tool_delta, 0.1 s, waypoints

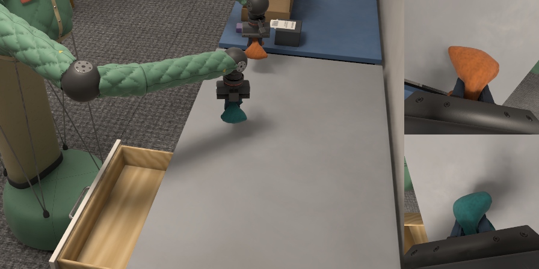R 98 1064 1436, 0 100 0, 100 0 3, 22. L 209 1055 1848, 0 100 0, -100 0 5, 24. Base. Camera 1919, 0 63 78, 100 1 0

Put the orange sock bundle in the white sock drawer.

R463461491500500499499 L578534499500501501496 B500500501
